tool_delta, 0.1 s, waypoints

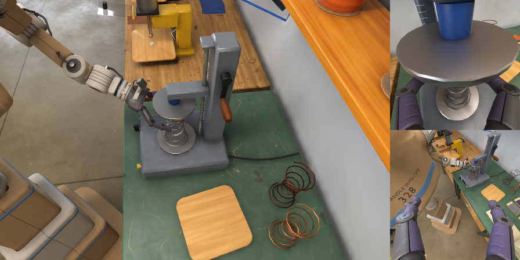R -378 212 8, 17 64 75, 94 12 -32, 126, tips 0 -74 146, 0 74 147. L -54 635 492, 89 40 -22, -24 0 -97, 91, tips 0 55 145, 0 -52 146. Camera 825, 2 83 56, 100 -3 0

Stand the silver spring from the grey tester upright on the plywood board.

R500499500500500500500 L500500504501500502492t500495501i500509501
